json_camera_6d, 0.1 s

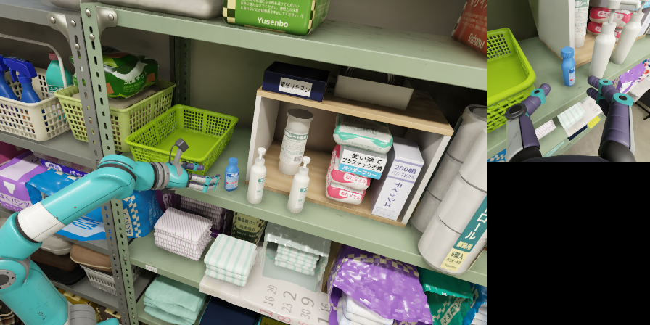R -91 29 758, 69 0 72, 64 46 -61, 52, tips 0 -33 122, 10 32 123, -10 32 123. Camera 1890, 10 -85 -52
{"arm": {"position": [-0.091, 0.029, 0.758], "rotation": [0.332, -0.889, -0.317, 0.642, 0.459, -0.615], "gripper": 0.052, "thumb": [0.000, -0.033, 0.122], "index": [0.010, 0.032, 0.123], "middle": [-0.010, 0.032, 0.123]}}

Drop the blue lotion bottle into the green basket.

{"arm": {"position": [-0.091, 0.029, 0.758], "rotation": [0.334, -0.888, -0.316, 0.639, 0.460, -0.617], "gripper": 0.052, "thumb": [0.000, -0.034, 0.122], "index": [0.010, 0.033, 0.123], "middle": [-0.010, 0.033, 0.123]}}
